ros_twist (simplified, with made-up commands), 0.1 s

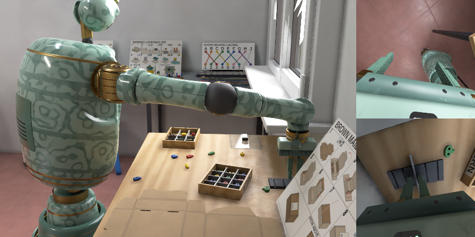R 546 -548 36, 0 0 -100, -76 65 0, 16. L 347 402 132, 0 0 -100, 0 -100 0, 110. Base. Camera -402 -1282 574, 54 79 -29, 82 -57 -1

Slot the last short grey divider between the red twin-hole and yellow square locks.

right_twist: {linear: {x: 0.003, y: -0.001, z: -0.007}, angular: {x: 0.00, y: 0.00, z: 0.00}}
right_gripper: {position: 0.016}
left_twist: {linear: {x: 0.000, y: 0.000, z: 0.000}, angular: {x: 0.00, y: 0.00, z: 0.00}}
left_gripper: {position: 0.110}
cmd_vel: {linear: {x: 0.000, y: 0.000}, angular: {z: 0.00}}
